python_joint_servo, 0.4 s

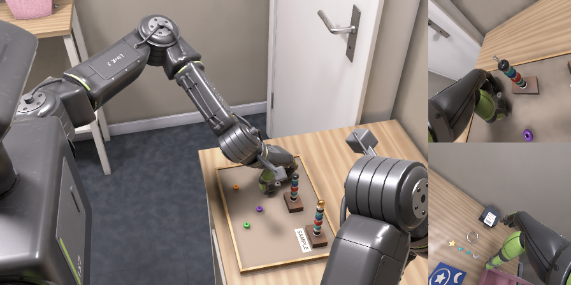R joints 93 36 -58 89 -118 98 -137, 573 -194 305, 0 0 -100, 100 0 0, 96, tips 15 -12 123, 21 106 124, 4 106 125, -13 107 122, -28 104 102. L joints 95 47 -119 111 45 -73 109, 501 248 8, 0 0 -100, -87 -49 0, 14, tips 17 -26 106, 17 -68 107, 6 -43 74, -10 -41 66, -21 -39 60. Torso joints 359. Base. Camera 271 -485 853, 9 73 -67, 98 -17 -5
right.servo_j([1.616, 0.635, -1.015, 1.551, -2.052, 1.713, -2.396])
right.gripper.move(0.096)
right.move_thumb(0.015, -0.012, 0.123)
right.move_index(0.021, 0.106, 0.124)
right.move_middle(0.004, 0.106, 0.125)
right.move_ring(-0.013, 0.107, 0.122)
right.move_little(-0.028, 0.104, 0.102)
left.servo_j([1.665, 0.823, -2.082, 1.945, 0.779, -1.272, 1.902])
left.gripper.move(0.014)
left.move_thumb(0.017, -0.026, 0.106)
left.move_index(0.017, -0.068, 0.107)
left.move_middle(0.006, -0.043, 0.074)
left.move_ring(-0.010, -0.041, 0.066)
left.move_little(-0.021, -0.039, 0.060)
torso.move(0.359)
base.move(0.000, 0.000, 0.000)

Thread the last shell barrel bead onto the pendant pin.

left.servo_j([1.664, 0.822, -2.082, 1.944, 0.779, -1.271, 1.901])
left.gripper.move(0.007)
left.move_thumb(0.017, -0.031, 0.106)
left.move_index(0.018, -0.061, 0.107)
left.move_middle(0.006, -0.044, 0.074)
